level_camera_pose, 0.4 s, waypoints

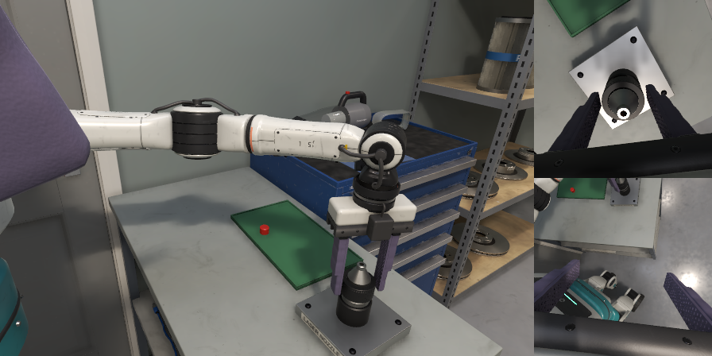R -82 -1 115, 12 90 41, 50 30 -81, 128. L 176 435 490, 0 100 0, 99 0 16, 69. Base. Camera 533, 2 43 90, 100 -4 0
R480500279512590541550530419128 L544609373500600500599500516069 B500500500

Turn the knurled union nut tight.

L544609373500600500568500573069
